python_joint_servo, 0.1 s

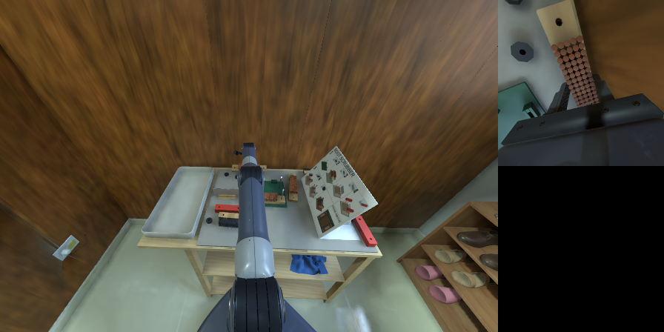R joints 45 85 12 -2 56 94, 613 -568 873, 30 -34 -89, 59 -67 45, 47. Torso joints 526. Base. Camera 1 88 1566, 54 -58 -61, -73 -68 0
arm.servo_j([0.792, 1.484, 0.209, -0.033, 0.977, 1.638])
arm.gripper.move(0.047)
torso.move(0.526)
base.move(0.000, 0.000, 0.000)

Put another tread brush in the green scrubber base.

arm.servo_j([0.792, 1.466, 0.198, -0.032, 1.007, 1.637])
arm.gripper.move(0.038)
